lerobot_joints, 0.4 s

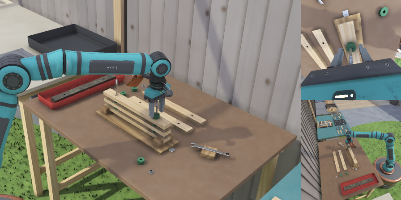R joints 41 17 80 0 83 -119, 636 -506 151, 0 0 -100, -98 22 0, 47. Camera -587 -1222 1052, 73 45 -51, 54 -84 3
{"j1.pos": 41.4, "j2.pos": 16.5, "j3.pos": 80.0, "j4.pos": 0.3, "j5.pos": 83.2, "j6.pos": -119.0, "grip.pos": 43}

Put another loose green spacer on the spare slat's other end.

{"j1.pos": 40.5, "j2.pos": 16.7, "j3.pos": 72.1, "j4.pos": 0.3, "j5.pos": 91.0, "j6.pos": -118.0, "grip.pos": 43}
